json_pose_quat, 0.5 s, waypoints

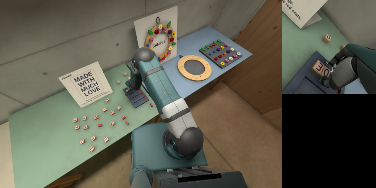R 563 219 39, 1 -6 -100, 89 46 -2, 13, tips 15 27 124, 16 65 125, 7 45 62. Base. Camera 5 168 945, 48 -4 -87, -8 -100 0
{"arm": {"position": [0.563, 0.219, 0.039], "rotation": [0.022, 0.521, 0.853, -0.024], "gripper": 0.013, "thumb": [0.015, 0.027, 0.124], "index": [0.016, 0.065, 0.125], "middle": [0.007, 0.045, 0.062]}, "base": [0.000, 0.000, 0.000]}

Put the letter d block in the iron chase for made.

{"arm": {"position": [0.562, 0.219, 0.038], "rotation": [0.023, 0.522, 0.852, -0.024], "gripper": 0.020, "thumb": [0.015, 0.023, 0.124], "index": [0.015, 0.070, 0.126]}}
